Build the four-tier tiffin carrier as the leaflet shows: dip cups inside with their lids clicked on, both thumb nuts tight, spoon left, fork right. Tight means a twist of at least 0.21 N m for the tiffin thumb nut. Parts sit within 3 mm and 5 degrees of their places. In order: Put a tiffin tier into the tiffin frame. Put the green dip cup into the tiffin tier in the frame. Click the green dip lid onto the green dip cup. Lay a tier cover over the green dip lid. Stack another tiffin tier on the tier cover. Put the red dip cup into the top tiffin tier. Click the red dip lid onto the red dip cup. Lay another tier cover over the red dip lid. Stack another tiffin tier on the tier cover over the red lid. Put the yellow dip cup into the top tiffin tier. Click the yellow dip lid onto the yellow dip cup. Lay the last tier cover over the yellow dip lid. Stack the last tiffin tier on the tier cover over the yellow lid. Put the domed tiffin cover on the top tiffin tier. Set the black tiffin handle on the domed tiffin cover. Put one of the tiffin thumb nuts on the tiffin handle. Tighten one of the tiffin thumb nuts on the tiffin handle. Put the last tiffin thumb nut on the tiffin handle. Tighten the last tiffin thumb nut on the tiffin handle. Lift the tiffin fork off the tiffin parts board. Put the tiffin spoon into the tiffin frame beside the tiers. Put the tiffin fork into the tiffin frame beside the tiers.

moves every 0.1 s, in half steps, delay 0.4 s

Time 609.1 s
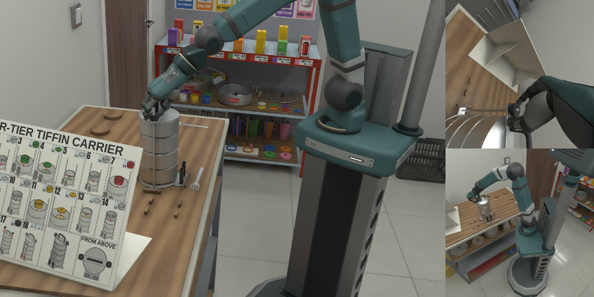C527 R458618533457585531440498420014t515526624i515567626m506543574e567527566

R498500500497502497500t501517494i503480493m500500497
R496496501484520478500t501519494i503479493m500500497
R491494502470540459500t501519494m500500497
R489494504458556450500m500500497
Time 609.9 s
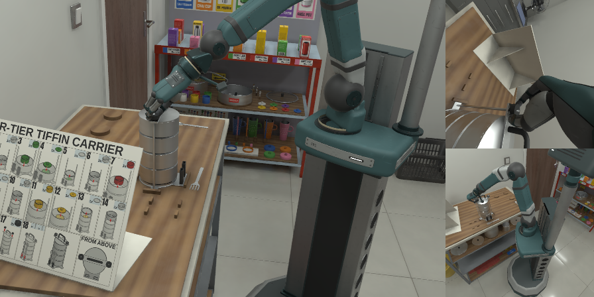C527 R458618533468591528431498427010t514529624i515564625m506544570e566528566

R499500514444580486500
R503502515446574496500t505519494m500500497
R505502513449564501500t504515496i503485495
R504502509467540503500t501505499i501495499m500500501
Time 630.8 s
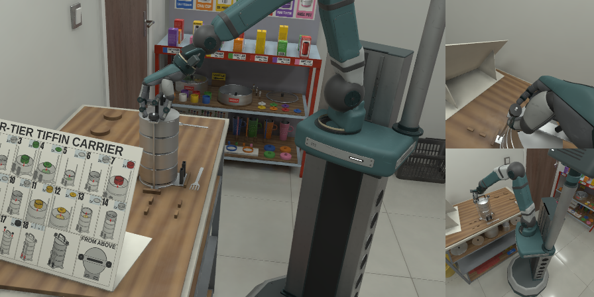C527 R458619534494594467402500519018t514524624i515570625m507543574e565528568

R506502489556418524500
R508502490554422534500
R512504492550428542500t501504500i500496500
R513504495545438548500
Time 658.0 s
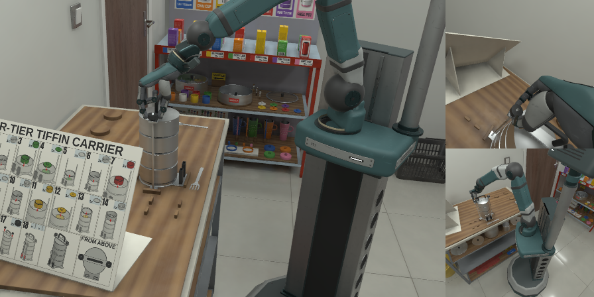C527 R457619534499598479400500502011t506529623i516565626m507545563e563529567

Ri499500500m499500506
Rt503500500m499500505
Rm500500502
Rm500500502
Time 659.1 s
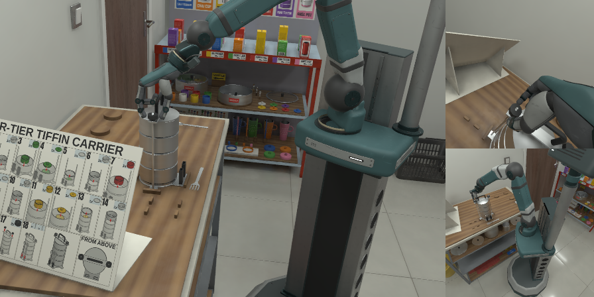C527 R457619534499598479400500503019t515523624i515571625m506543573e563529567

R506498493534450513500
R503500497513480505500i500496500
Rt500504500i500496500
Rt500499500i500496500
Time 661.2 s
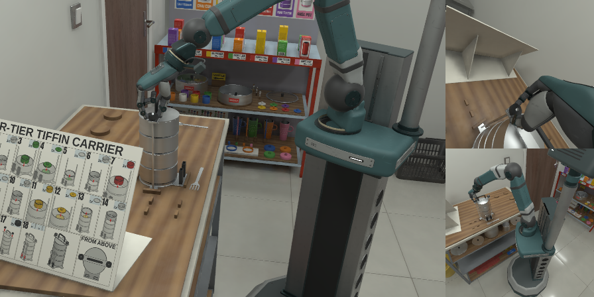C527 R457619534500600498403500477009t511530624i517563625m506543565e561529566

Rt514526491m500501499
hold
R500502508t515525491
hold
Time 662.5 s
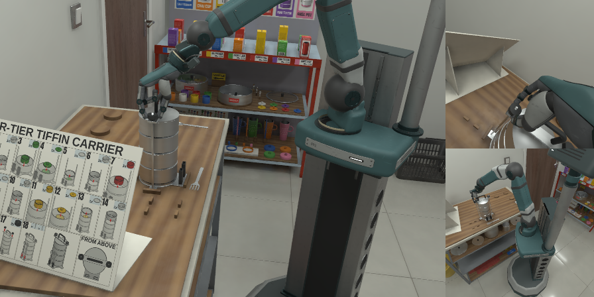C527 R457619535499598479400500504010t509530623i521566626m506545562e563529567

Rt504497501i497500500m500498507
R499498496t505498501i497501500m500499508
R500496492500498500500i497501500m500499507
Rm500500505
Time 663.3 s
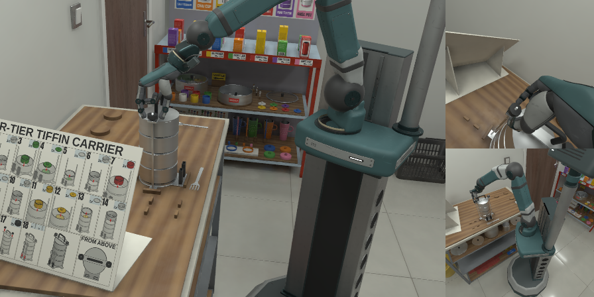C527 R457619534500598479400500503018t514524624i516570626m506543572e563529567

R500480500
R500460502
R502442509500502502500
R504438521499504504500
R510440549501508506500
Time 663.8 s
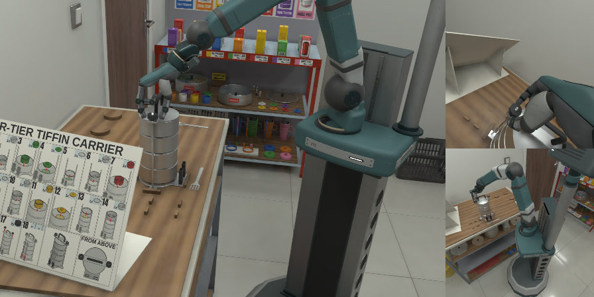C527 R457619534500598479400500503018t514524624i516570626m506543574e563529567

R518452578500512508500
R526470598501514513500
R529486604505514513500
R528504606507514514500
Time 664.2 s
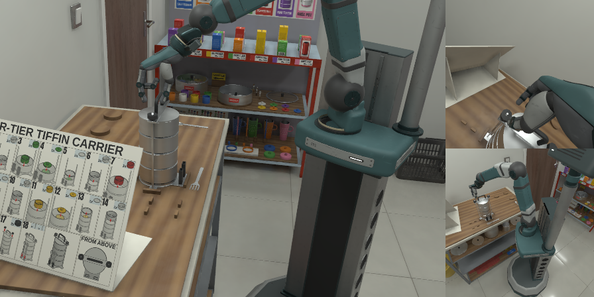C527 R457607537497598479400498505018t514524624i516570626m506543574e568527569

R528518606508516512500
R531530605508514510500
R531538603510514508500
R530548600511514506500
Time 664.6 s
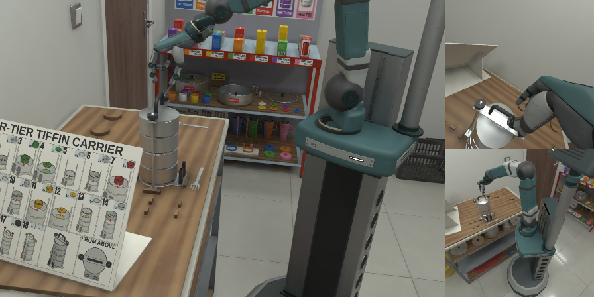C527 R463602559485597482402488516018t515524624i516570626m506543574e582524573

R528554600511514506500
R526558598511516504500
R527560594509516504500
R525562591510516502500
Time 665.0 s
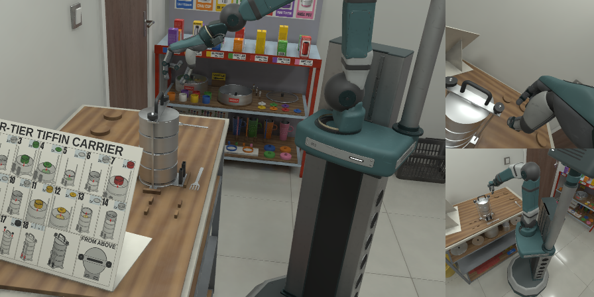C527 R468608577478597488405481524018t515524624i516570626m506543574e586524574

R523566591510516502500
R521566592510516500500
R521568592508516500500
R521568591508516500500
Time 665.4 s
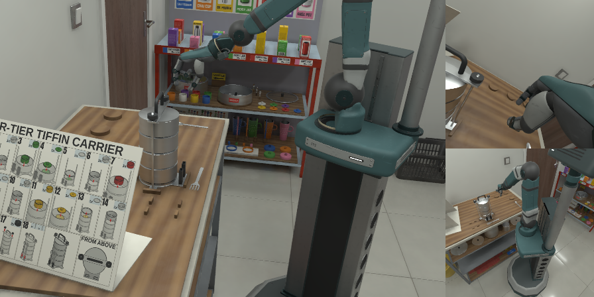C527 R473619596474596497409476533018t515524624i516570626m506543574e585524575

R522570589506516499500
R520570588507516497500
R518570590505516497500
R516570589505516497500
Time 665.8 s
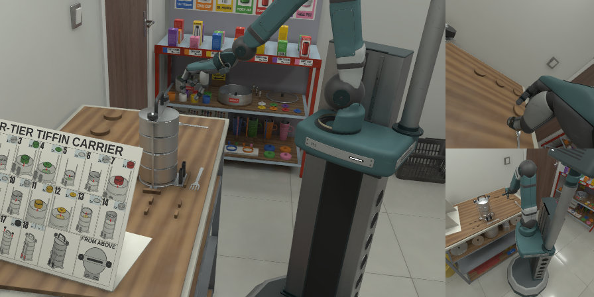C527 R477634616473596506413473542018t515524624i516570626m506543574e572526581

R515570591505516497500
R515570591502516498500
R516568587502516498500
R515560575502514498500
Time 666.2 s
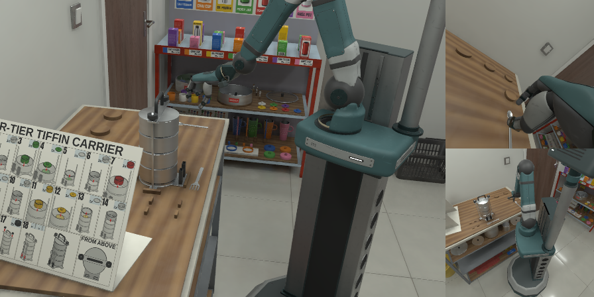C527 R481649633476596512418473551018t515524624i516570626m506543574e560531592

R512546560500510498500
R507526536
hold
R503500505502500500500
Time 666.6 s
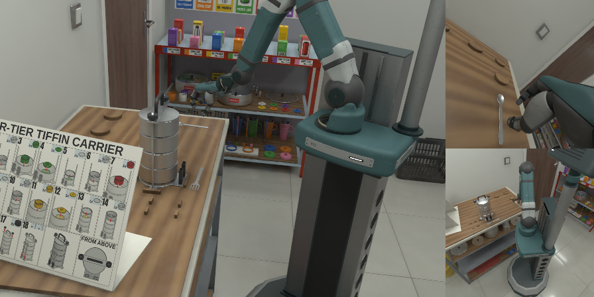C527 R483661648478596515423474558018t515524624i516570626m506543574e552538601

R502500502
hold
hold
hold
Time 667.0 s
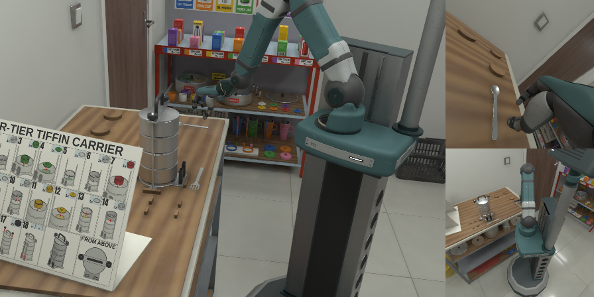C527 R484665654480597516425474561018t515524624i516570626m506543574e549543607

R500520498
R498538498498500500500
R497538495
R498522491500498500500
R499508477500496500500
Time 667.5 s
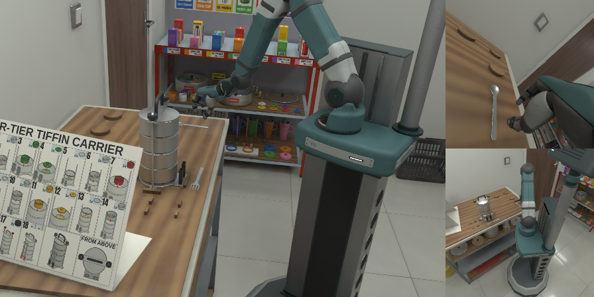C527 R484665655480596517425474560018t515524624i516570626m506543574e549543608

R495502466500494500500
R489502457500492500500
R485502454500490500500t501498501
R479502453500488500500
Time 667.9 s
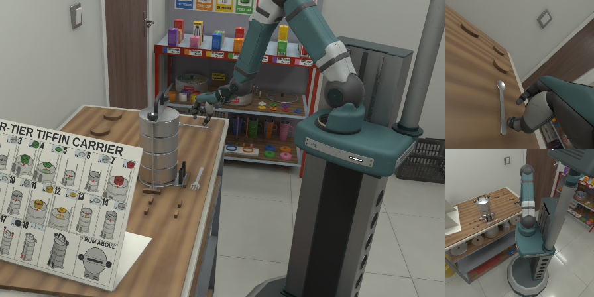C527 R484672653480597516424474560017t514524624i516570626m506543574e545547610

R473502453500488500500t502497501
R468502456500488500500
R465502462500490500500t503496500
R460502465500490500500
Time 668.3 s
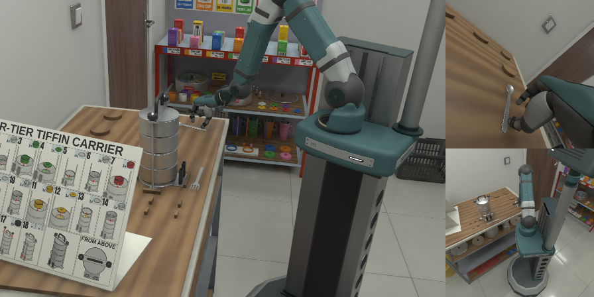C527 R482672645479597515421474555017t514525624i516570626m506543574e543546606

R456502468500490500500
R453504473500492500500
R451502479500492502500
R454502486500494500500t502499501
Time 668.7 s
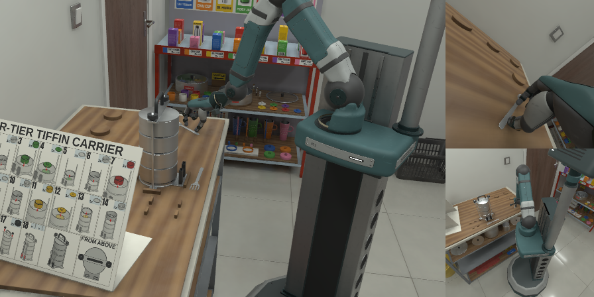C527 R476672638478597513417474549017t514524624i516570626m506543574e541546604

R459500491500496500500
R477488495t501500501
R492472498t501501500
R500454498t499502500
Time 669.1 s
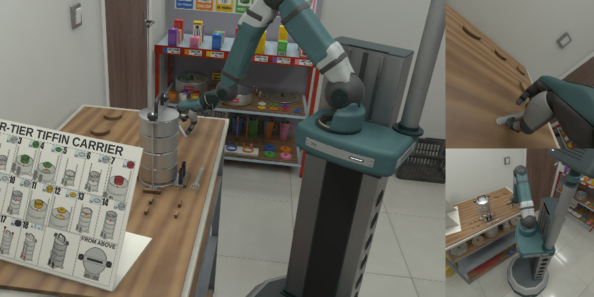C527 R466672632477597512414474543020t515522624i516570626m506543574e537548601

R502446498
R500464500500500500500
R500486500
hold
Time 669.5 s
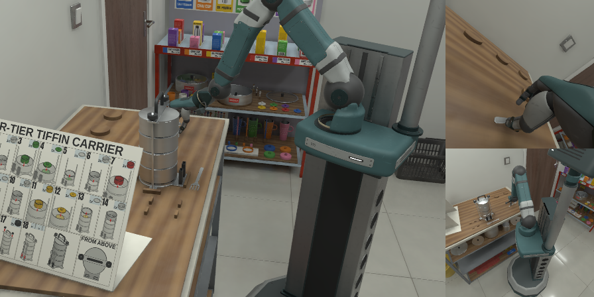C527 R462668631477597511413475542020t517522625i516570626m506543574e539545599

hold
hold
hold
hold
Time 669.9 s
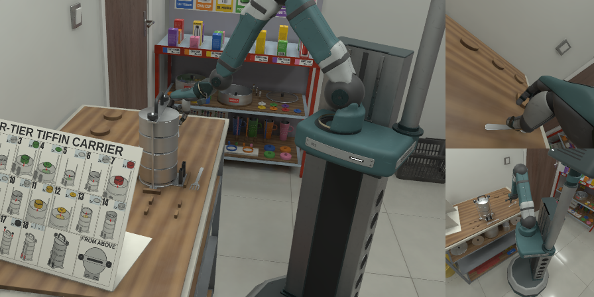C527 R462662631477597511413475542019t516523625i516570626m506543574e542543597

Rt499499500i499502500
Rt499492501i499511501
Rt499479501i499522501
Rt500471499i500527499
Rt501473497i501525497
hold
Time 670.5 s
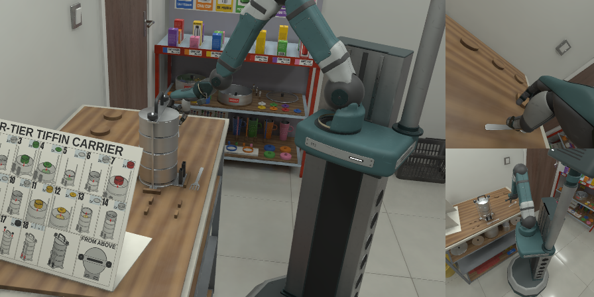C527 R462662631477597511413475542020t515523625i515571626m506543574e542543597

hold
Rt500497499
hold
hold
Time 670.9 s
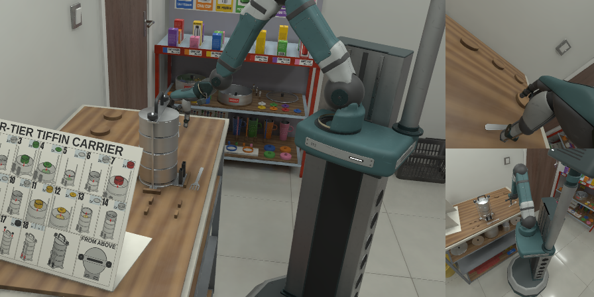C527 R462662631477597511413475542060t515496625i515598626m506544574e542543597

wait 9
R511502470498494498500t500515501i500489501
R519504439497490493500t500517498
R529506412498484491500t500516496i500487500
R534510399496482489500t500512489i500487489
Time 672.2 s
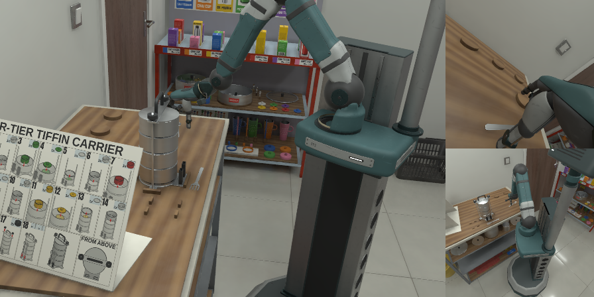C527 R462662631477597511413475542071t515488623i516605624m506544574e542543597

R538510391496480489500t501511485i500486484
R538510390496478489500t501512487i500489484
R538512388496478489500t501513492i501490491
R538514390496476491500t500510497i501489497
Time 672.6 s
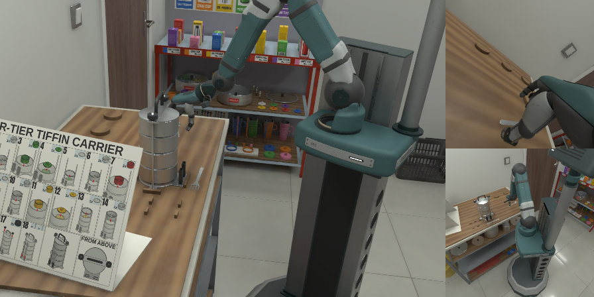C527 R466663620480598509409478536049t515505622i516593625m506544574e544540593

R538516390498476491500t500505499i501495499
R540516390497474493500t500501500i501495500
R539518396497476495500t500499500
R535518403497476495500
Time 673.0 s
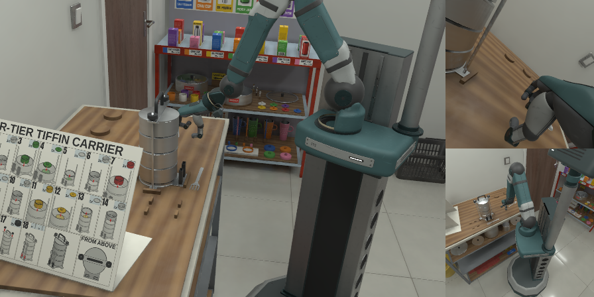C527 R475665599486599504404486523026t517519607i516577608m506544574e546537585

R530514416499480496500t501501500i499500500
R525512432498482498500t500503499i500496499m500500499
R515508458t500503500i500499500m500500501
Rt500503499i501496499m500500499
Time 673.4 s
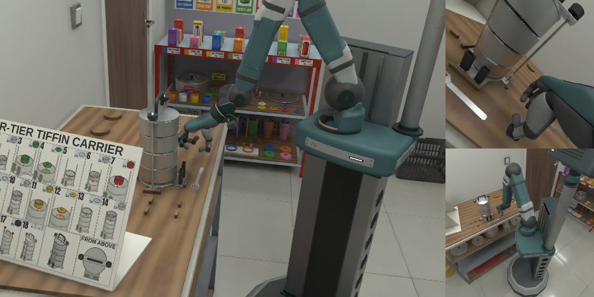C527 R484669576491600501401491504017t517524606i517569607m506544574e547536575

R499500494t500501501i500501501m500500501
hold
hold
Rt500499500
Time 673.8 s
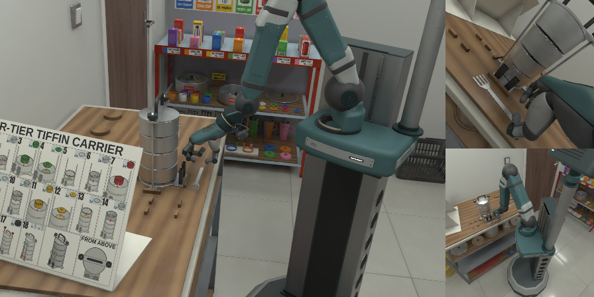C527 R489671565492600500400492494014t517526606i517566607m506543574e546536572

hold
hold
hold
R502520500500500498500
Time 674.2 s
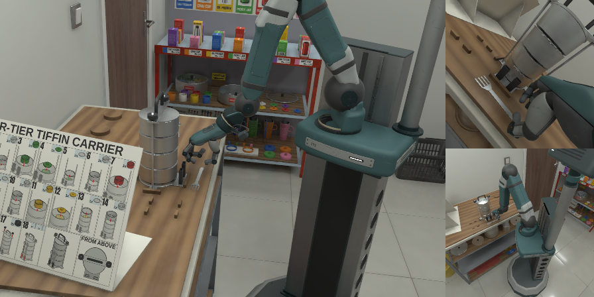C527 R488671564492600500400492494014t517526607i517567608m506543575e546536572

R502538500
R500540500500500498500
R500528500
R500514498
hold
R500504500t501504501i500495500
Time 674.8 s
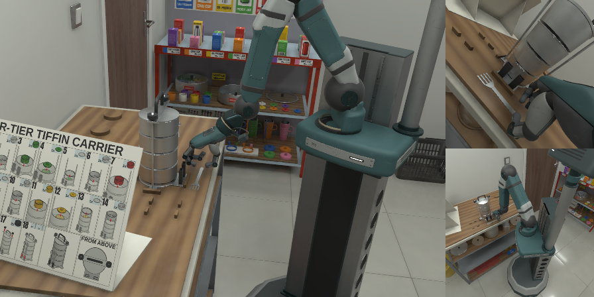C527 R489676564493600500400493494014t517526607i517567608m506543575e540540571

hold
Ri500495500
Rt501503501i501494500
hold
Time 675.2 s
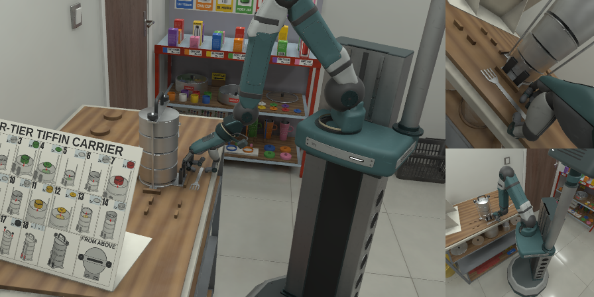C527 R489678564494600500400494494014t516527606i517567608m506543575e539541571

Rt500498501i501494500
Ri500495500
Ri500495500
Ri500495500
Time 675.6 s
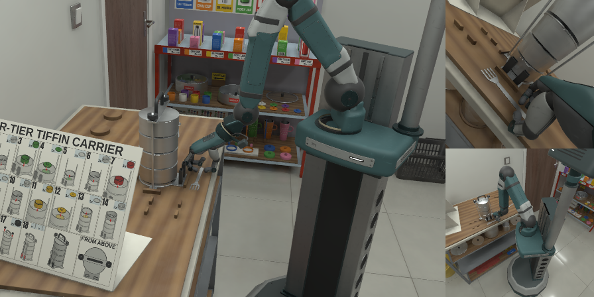C527 R489678564494600500400494494007t517530606i518560608m506543575e539541571

Rt500501500i500499499m500500499
Rt501504499i501497498m500500497
hold
Ri501497498m500500497
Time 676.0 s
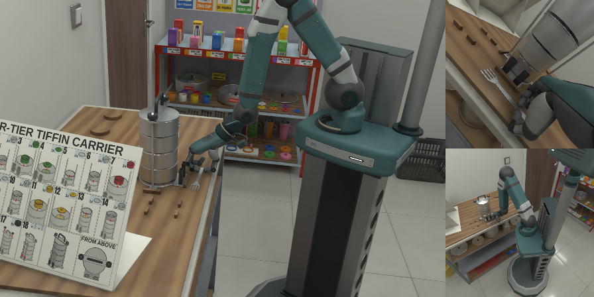C527 R489678564493600500400493494005t517529606i519555608m506543575e539541571

Rt500503499i500496498m500500497
Rm500500497
Rm500500497
hold
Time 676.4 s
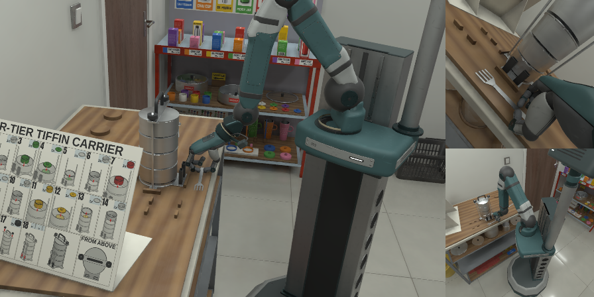C527 R489678564494600500400494494002t517532606i519554607m506544572e539541571

R498502500m500500497
R498498500
Rm500500497
hold
R500498500m500501497
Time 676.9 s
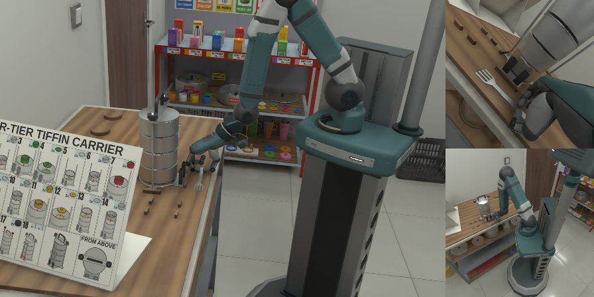C527 R489678564493600500400493494001t517533606i519554608m506544568e539541571

hold
hold
hold
hold
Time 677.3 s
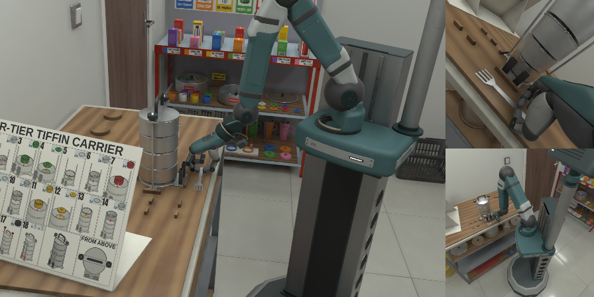C527 R489678564493600500400493494001t517533606i519554608m507544564e539541571

hold
R505500524500506500500
R509500545500512500500
R512498560500516500500
R511498564500518500500
R510498566500518500500
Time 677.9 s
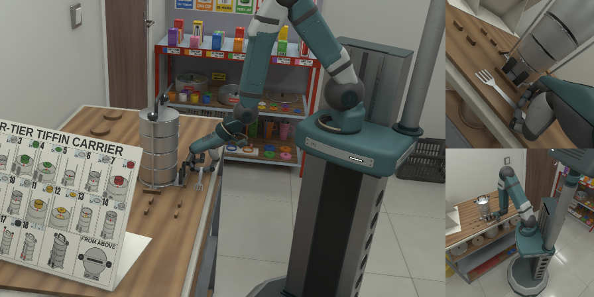C527 R489678564493600500400493494002t517533606i519554608m507545563e539541571

R510500566500518500500
R510500568500518500500
R508500567500520500500
R508500569500518500500
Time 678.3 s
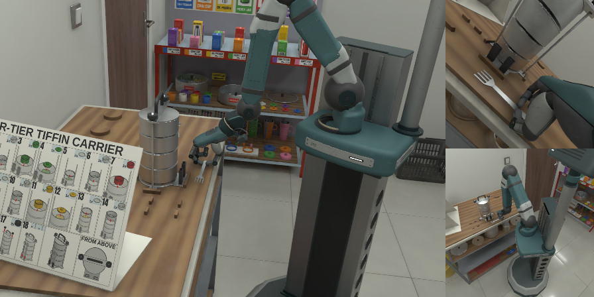C527 R491677578493600500401493508002t517533606i519554608m507545563e540540578

R506500569502518500500
R504500568502518500500
R504502566500518500500
R505502564500516498500
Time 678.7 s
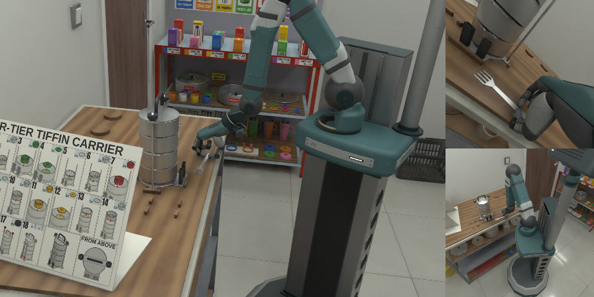C527 R493677591494600501403493521002t517533606i519554608m507545563e541540584

R504502558500514498500
R502502537
R501502516502504500500t500501499i501496498
R501502504i500499500
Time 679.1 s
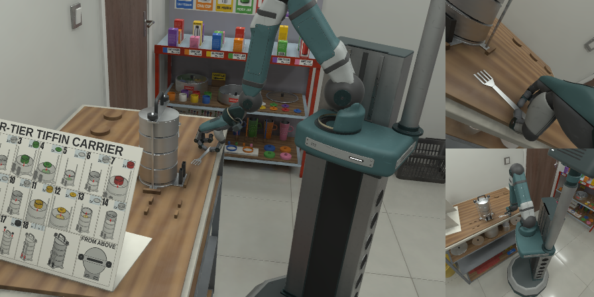C527 R493678604494600502406494533002t517533606i519554608m507545563e542541591

Rt500499500i500501500
R502502500500500500500t500496502i500503500
Rt499494502i499506500
Rt499489501i498513500m500499505
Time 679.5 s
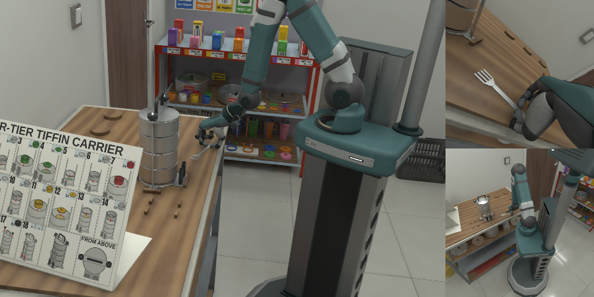C527 R493678608494600502407494537002t517533606i519554608m507545563e542541593

Rt499489500m500498507
Rt499489500m500499509
R500500498t500492500
R500488498m500501504
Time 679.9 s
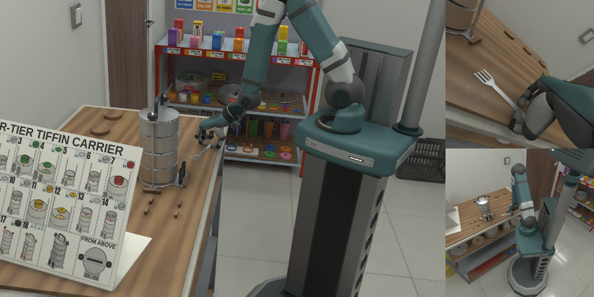C527 R493678608494600503407494537006t517531606i518559608m507545563e542541593

R500474500i500499500
R500458500t500504501
R500450500t501508500m500500501
R500464500
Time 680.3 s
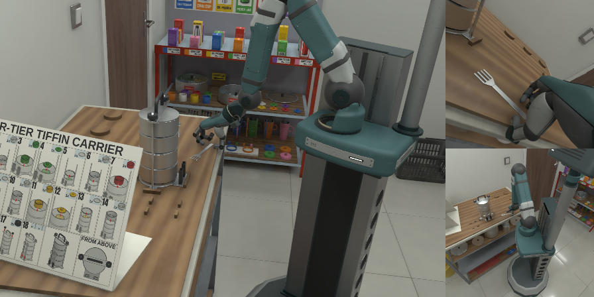C527 R494678608494600502407494537021t516519606i517568608m507543572e543541593

Rt500505500
Rt500502500
hold
hold
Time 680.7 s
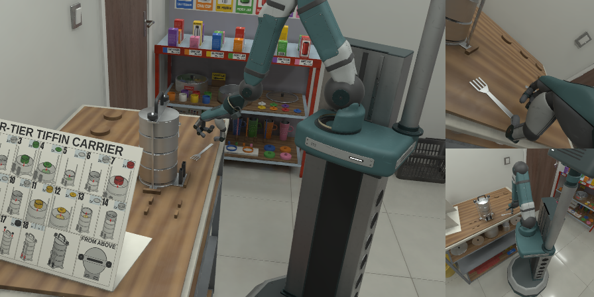C527 R494669608494600503407493537018t517523607i517567608m507544574e550536590

hold
hold
R497498497506486489500
R495494493515470479500
